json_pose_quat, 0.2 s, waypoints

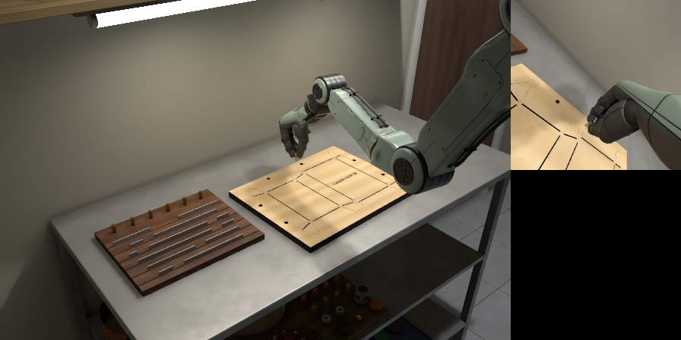R 725 -78 87, 1 -15 -99, 100 9 0, 0, tips 20 47 148, 30 64 150, 8 64 149, -13 52 67. Camera -299 771 798, 71 -49 -50, -57 -82 -1
{"arm": {"position": [0.725, -0.078, 0.087], "rotation": [0.055, 0.674, 0.735, -0.052], "gripper": 0.000, "thumb": [0.020, 0.047, 0.148], "index": [0.030, 0.064, 0.150], "middle": [0.008, 0.064, 0.149], "ring": [-0.013, 0.052, 0.067]}}

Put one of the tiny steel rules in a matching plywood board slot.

{"arm": {"position": [0.728, -0.141, 0.087], "rotation": [0.065, 0.671, 0.736, -0.062], "thumb": [0.021, 0.056, 0.145], "index": [0.030, 0.060, 0.148], "middle": [0.008, 0.060, 0.148], "ring": [-0.013, 0.051, 0.068]}}
